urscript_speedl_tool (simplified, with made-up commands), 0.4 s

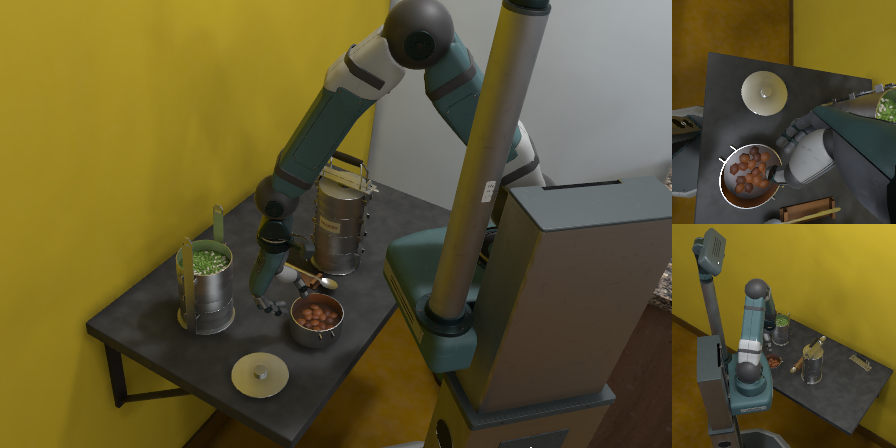R -4 868 895, 57 80 20, -76 60 -26, 33, tips 15 23 125, 22 71 125, 4 70 125. Base. Camera 964, 6 60 80, 100 -9 0

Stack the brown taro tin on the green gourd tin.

speedl(in_tool([0.002, 0.003, 0.010, -0.01, -0.01, -0.02]), a=5)
rq_move(168)
set_thumb([0.000, 0.000, 0.000])
set_index([0.000, 0.000, 0.000])
set_middle([0.000, 0.000, 0.000])
set_base([0.000, 0.000, 0.000])
